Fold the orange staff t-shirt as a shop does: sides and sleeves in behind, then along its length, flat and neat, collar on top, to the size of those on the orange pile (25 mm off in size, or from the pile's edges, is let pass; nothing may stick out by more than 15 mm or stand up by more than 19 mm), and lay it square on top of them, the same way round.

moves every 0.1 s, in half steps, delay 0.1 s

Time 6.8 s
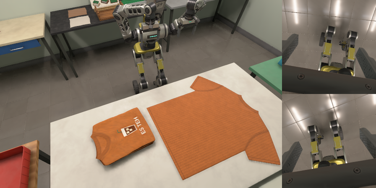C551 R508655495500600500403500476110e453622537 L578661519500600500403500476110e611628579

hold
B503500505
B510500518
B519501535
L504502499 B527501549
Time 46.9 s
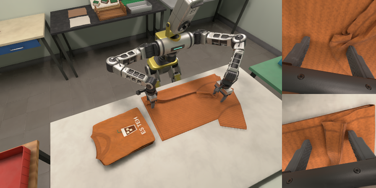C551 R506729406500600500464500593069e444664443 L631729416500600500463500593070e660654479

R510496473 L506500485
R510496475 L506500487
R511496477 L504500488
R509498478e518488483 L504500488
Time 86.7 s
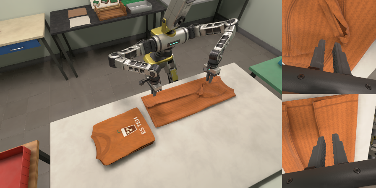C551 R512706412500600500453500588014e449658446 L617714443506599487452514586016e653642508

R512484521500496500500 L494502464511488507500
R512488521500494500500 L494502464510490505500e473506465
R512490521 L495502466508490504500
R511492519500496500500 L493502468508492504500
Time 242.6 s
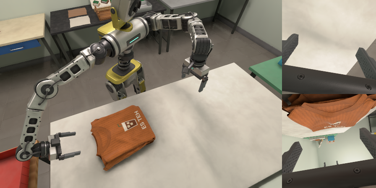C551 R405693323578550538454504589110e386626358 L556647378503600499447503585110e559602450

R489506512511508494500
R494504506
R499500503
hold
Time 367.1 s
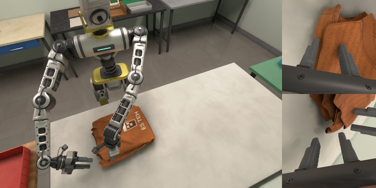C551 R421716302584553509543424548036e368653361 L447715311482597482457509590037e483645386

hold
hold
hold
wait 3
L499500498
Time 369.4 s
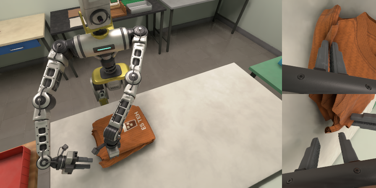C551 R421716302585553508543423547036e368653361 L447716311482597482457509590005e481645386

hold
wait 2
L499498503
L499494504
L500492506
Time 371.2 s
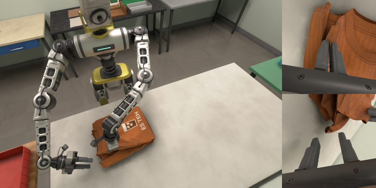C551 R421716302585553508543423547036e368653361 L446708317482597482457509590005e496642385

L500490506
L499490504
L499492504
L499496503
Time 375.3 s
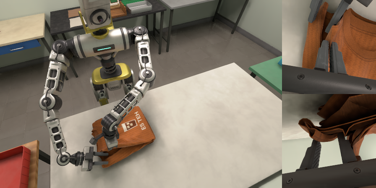C551 R443718308587547512487499599033e373657362 L446705318482597482457509590005e499641385

hold
hold
hold
R500498500500500500492
hold
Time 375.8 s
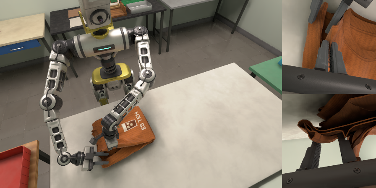C551 R443718309588547512487499599033e374657362 L446705318482597482457509590005e499641385

R500500500500500500492
hold
R500500500500500500492
R500500500
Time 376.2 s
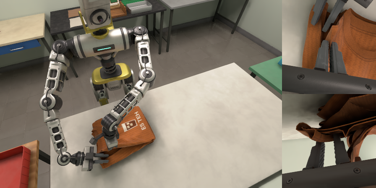C551 R443718309588547512487499599010e374657362 L446705318482597482457509590005e499641385

R500500500500500500496
hold
R500500500500500500497
hold
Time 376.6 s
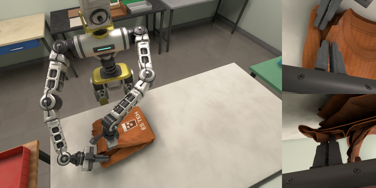C551 R443718309588547512487499599002e374657362 L446705318482597482457509590005e499641385

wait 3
R499498503
R498496505 L500498500
R496496508 L501498502
R496496508498498501500 L501498502
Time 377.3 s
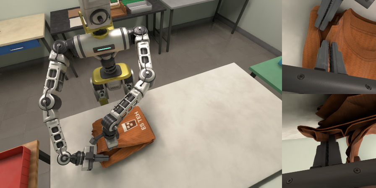C551 R443717309588547512487499599002e371657362 L446705318482597482457509590005e499641385

R497496510
R495496510 L500498500
R496496512500498500500 L501498502
R496498512 L501498502
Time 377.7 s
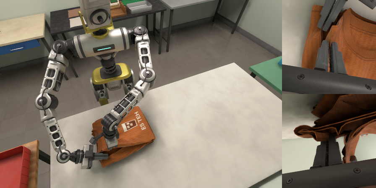C551 R442716311587547512487499599002e368656362 L446705319482597482457509590005e499641385

R496498512497498499500 L501498502
R494500513
R494500513499498498500 L501498502
R496500512500496500500 L501498502
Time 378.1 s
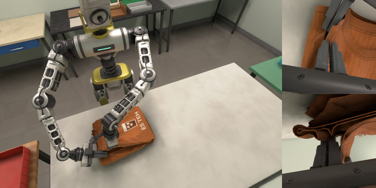C551 R441716314587547513485501599002e364656363 L446704319482597482457509590005e500640385

R495500510498496501500
R495500510 L500498500
R496502512497498499500 L499498503
R496502512 L499498503
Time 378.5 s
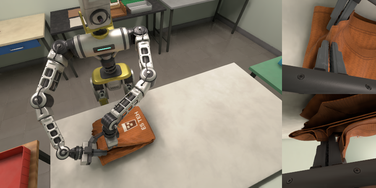C551 R440716317587547514483502599002e361656364 L446704319482597482457509590005e500640385

R497504510 L501498502
R497504510498498501500
R499504509
R498504505
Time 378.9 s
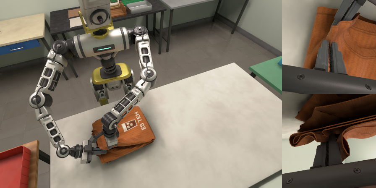C551 R439717319587547515482503598002e359656365 L446703320482597482457509590005e501640385

R499502503
hold
hold
hold
R499500503
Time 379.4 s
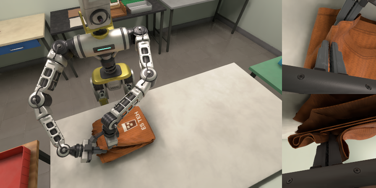C551 R439717319587547515482503598002e359656365 L446703320482597482457509590005e501640385

hold
R498500505 L500498500
R498500505
R498502505
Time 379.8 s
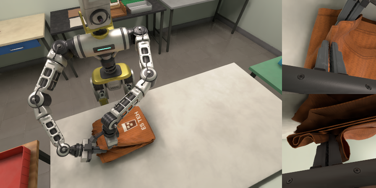C551 R439717320587547515482503598002e358656366 L446703320482597482457509590005e501640385

R499500504
R499500503
hold
hold
hold
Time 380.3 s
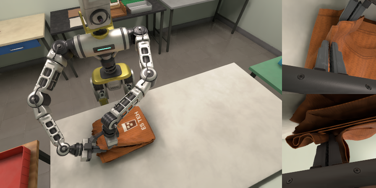C551 R438717321587547515482503598002e357656366 L446703320482597482457509590005e501640385

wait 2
R500500500500500500519
R496494501
R495490504
hold
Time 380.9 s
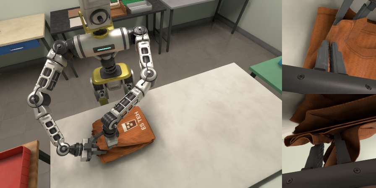C551 R438717321587547515482503598021e356656366 L446703320482597482457509590005e501640385

R498498501
R492496496
R485494493
R477492489
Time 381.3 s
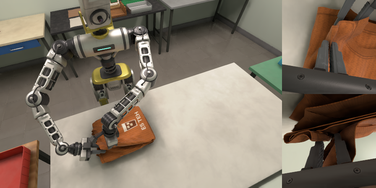C551 R437716321587547515482503598021e355655366 L446703320482597482457509590005e501640385

R475490488
R475490488
R475492488502500499500
R475494488504502501500
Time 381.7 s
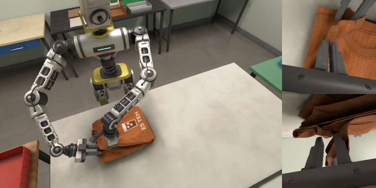C551 R431713318587547515482503598021e353654366 L446703320482597482457509590005e501640385

R476494487507504502500
R476494485507506502500
R475494488509506501500
R474494486509506501500
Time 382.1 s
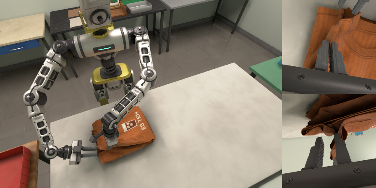C551 R426712316587547514484499599021e353653366 L446703320482597482457509590005e501640385

R476494487506504500500e501490496
R480494486506504500500
R481496488507504502500
R483498489507504502500
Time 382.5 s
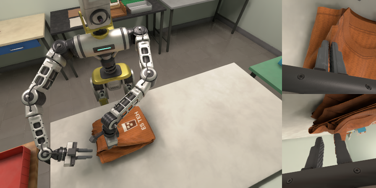C551 R421711313587547514488493599021e353651366 L446703320482597482457509590005e501640385

R486498490507504502500
R490498491506504500500
R491498493506504500500
R492500494504504501500
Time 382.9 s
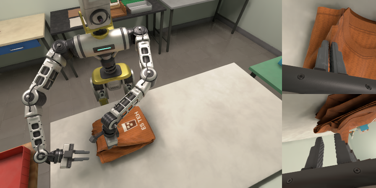C551 R418710310587547513492487599021e354651365 L446703320482597482457509590005e501640385

R494500496503502501500
R497500497503502501500
hold
hold
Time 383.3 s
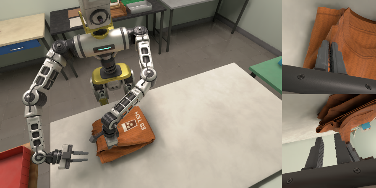C551 R417710309587547513494485599021e354651365 L446703320482597482457509590005e501640385

L499502498
L501506496
L500508494
L502506493
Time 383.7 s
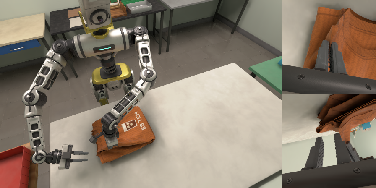C551 R417710309587547513494485599021e354651365 L446704319482597482457509590005e500641385

L502508493
L502510493
L499510492
L501508491
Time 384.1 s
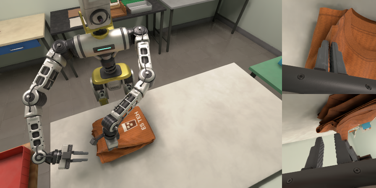C551 R417710309587547513494485599021e354651365 L446706318482597482457509590005e498641385

L501510491
L501512491
L501514491
L501514491
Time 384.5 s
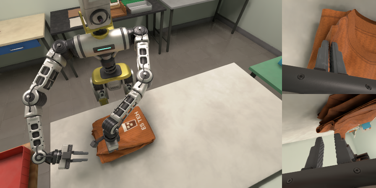C551 R417710309587547513494485599021e354651365 L446708315482597482457509590005e494643385

L501512491
L500512494
L500512494
L500512494
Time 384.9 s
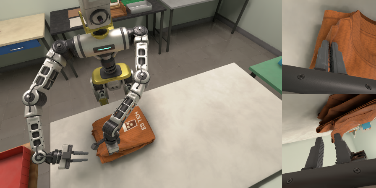C551 R417710309587547513494485599021e354651365 L447711314482597482457508590005e492643385

L501512496
L503514497
L501512497
L499510496
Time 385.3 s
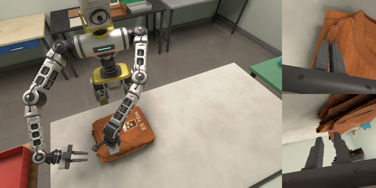C551 R417710309587547513494485599021e354651365 L447714313482597482457509590005e488645386

L501508496
L501506497
L500504500
L500502500
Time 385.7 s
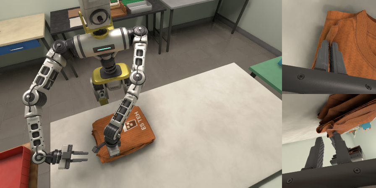C551 R417710309587547513494485599021e354651365 L447715312482597482457509590005e486645386

hold
hold
R496494499500498500540 L499498498500500500525
R491490499497496499540 L501496497
R487486500497498499540
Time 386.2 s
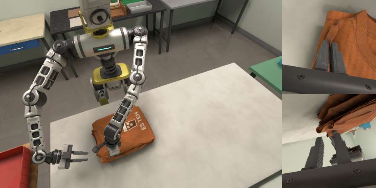C551 R416710309587547514493485599021e354651365 L447715312482597482457509590013e486645386

R488484502497498499540 L500496500
R487482500497496497540 L501484502
R485482501499494496520 L504470501501500497500
R485480501497496499500 L507462502
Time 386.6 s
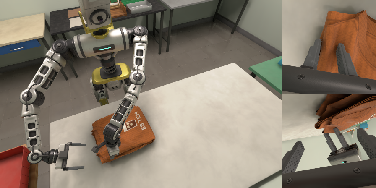C551 R413706309588546515490487599110e352649365 L447713312482597482457509590030e488644385

R485480501497496499500 L506460504501500497500
R484478501497496497500 L506458506501502497500e525474493
R484478501497494497500 L509458507503504497500
R484476503497494497500 L513456508505504496500
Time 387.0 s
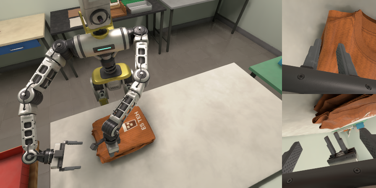C551 R410702310588545517487489599110e350648365 L448705313484597483458509590030e492640384

R485474505497494497500 L514454510505504496500
R485472505497494497500 L515452512504506494500
R484472503496494495500 L519450512504506494500
R485472505496494495500 L522448516504506494500
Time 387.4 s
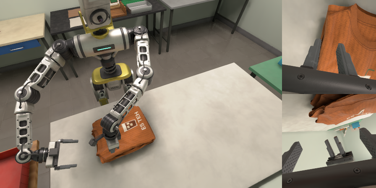C551 R406696311588543520482492598110e347645366 L452694315487598487462507592030e498633383

R483472506497494497500 L525448517504506494500
R483470506497494497500 L525446519504508494500
R483470506496494495500 L531448521504508494500e532462502
R483470506496494495500 L533448522504506494500e536466507
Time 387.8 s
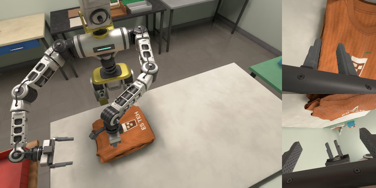C551 R403690312588541522478495597110e345643367 L457683319490599490466506594030e503629384

R484470508497492497500 L536448526504506494500e536472507
R484470508497492497500 L539448527504508494500e534472507
R486470507497494497500 L541452528506508494500
R486470507496494495500 L542454530506506494500
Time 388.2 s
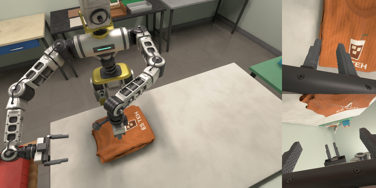C551 R399683313588539526472499596110e342640368 L466670325495600494472505596030e513620386

R486472509496494495500 L545456531504506494500
R486472509497494497500 L545460531504506494500
R488472508497494497500 L547462532504506494500
R488474508497494497500 L547466532504508494500
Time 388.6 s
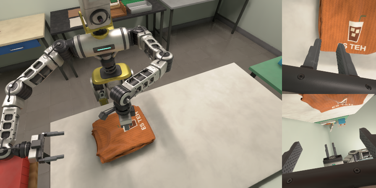C551 R396677315588537529468502595110e340638369 L474662331499600497476503597030e520617388

R488474508497494497500 L547468532504506494500
R490474508497496497500 L547472532504506494500e538480525
R490476508497496497500 L547476532504506494500
R492478507497496497500 L545478531504504494500
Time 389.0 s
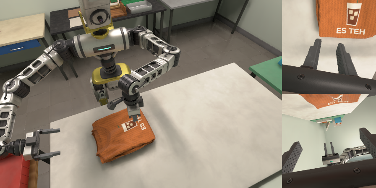C551 R394671317588536531465506593110e337636370 L486654339503600500482501598030e530612395

R494480506497494497500 L542482530505504496500
R494482508 L541484528503506497500e529484524
R494484506499496498500 L539486527503504497500e529474528
R494484506 L534488524503502497500e523478524
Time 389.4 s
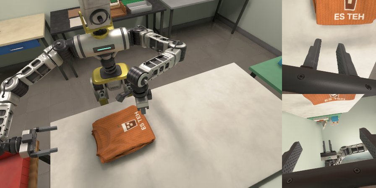C551 R392667318587535533462508592110e336635371 L494651345506600502485499599030e535610399

R496486506497498499500 L530492519503502497500
R497492503497498499500 L519496512501502497500
hold
hold
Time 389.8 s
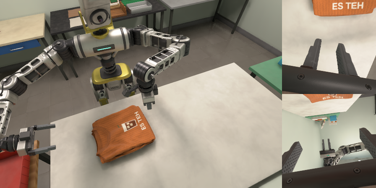C551 R391664320587535534460510591110e335634371 L500649349508600503487498599030e540607403

R500500500
L501500502500500500540
L499500511500500500540
L496500520500500500540e512488515
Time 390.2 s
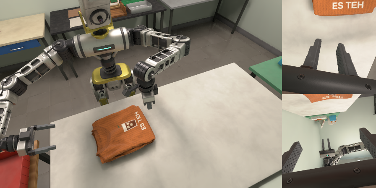C551 R391664320587535535460510591110e335634371 L500649349508600503487498599041e540607403

L495500527497498499540e513478519
L495500534e515486520
R500500500 L495500540497498499500e518494521
L493500542
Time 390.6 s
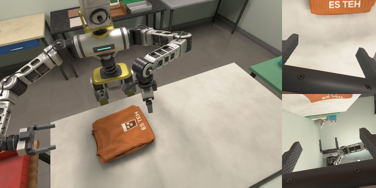C551 R391664320587535535460510591110e335634371 L499649355509600502486500599110e543605407

L494498544497496499500
L493500547
L493500547499498498500
L493500547499498498500
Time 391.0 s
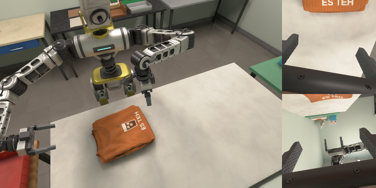C551 R391664320587535535460510591110e335634371 L498649366510599500484502599110e548604412

L492500545497496499500
L494500544497498499500
L495500540497498499500
L495500535
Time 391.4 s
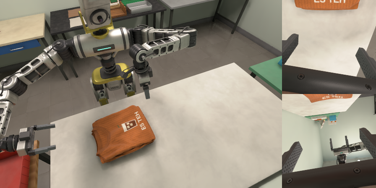C551 R391664320587535535460510591110e335634371 L497649375511599498482504598110e550604415

L495500529499498498500e504490511
L496500525
L496500514
L499500504
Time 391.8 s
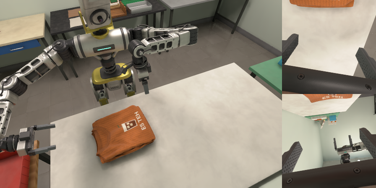C551 R391664320587535535460510591110e335634371 L496649381513599497481505598110e551603418

hold
hold
L501506502499494504492
L503514501500488506500
L505518502501486508500
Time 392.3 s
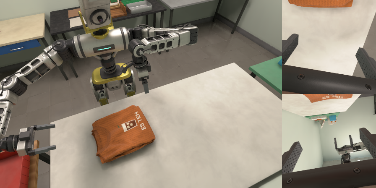C551 R391664320587535535460510591110e335634371 L496649382511599497479505598110e552603419

L505520502501486508492
L505522502499484509500
L507522502499482511492
L508522504499480511500
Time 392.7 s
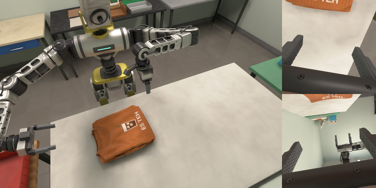C551 R391664320587535535460510591110e335634371 L497654383504600498466503594086e555608423

L506526504499480511492
L505528502498478513500
L505528502498476513492
L505528502500476513500
